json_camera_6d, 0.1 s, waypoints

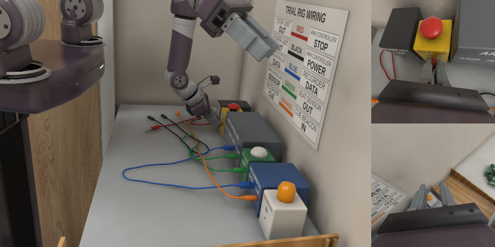R 131 -123 569, 66 73 -17, -52 29 -80, 34. L 104 -8 1182, 59 60 54, 7 63 -78, 12. Base. Camera 483, 6 -92 -38
{"right": {"position": [0.131, -0.123, 0.569], "rotation": [0.535, -0.620, -0.575, -0.524, 0.290, -0.801], "gripper": 0.034}, "left": {"position": [0.104, -0.008, 1.182], "rotation": [0.801, -0.496, -0.334, 0.066, 0.628, -0.775], "gripper": 0.012}, "base": [0.000, 0.000, 0.000]}

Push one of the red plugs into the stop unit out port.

{"right": {"position": [0.131, -0.123, 0.568], "rotation": [0.535, -0.621, -0.573, -0.515, 0.297, -0.804], "gripper": 0.034}, "left": {"position": [0.102, -0.008, 1.182], "rotation": [0.811, -0.489, -0.321, 0.073, 0.629, -0.774], "gripper": 0.032}, "base": [0.000, 0.000, 0.000]}
